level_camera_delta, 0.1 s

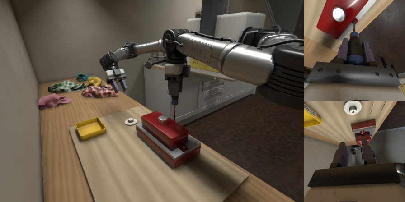R -168 253 752, 38 74 -55, 82 0 57, 34. L 81 196 546, 0 100 0, 42 0 91, 29. Base. Camera 427, -1 40 92, 100 3 0

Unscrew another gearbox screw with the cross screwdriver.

R500500500 L500502501500437500471
